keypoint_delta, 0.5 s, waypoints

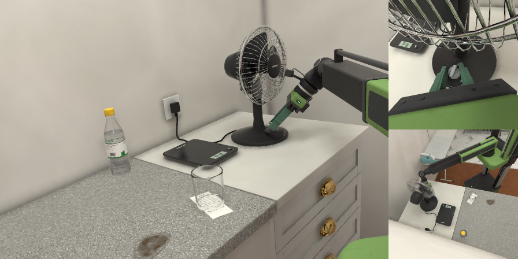R 233 406 1229, -67 72 18, 25 -1 97, 31. Camera 462, -4 30 95, 99 12 0

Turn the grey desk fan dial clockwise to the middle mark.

R486500471518500576539500539
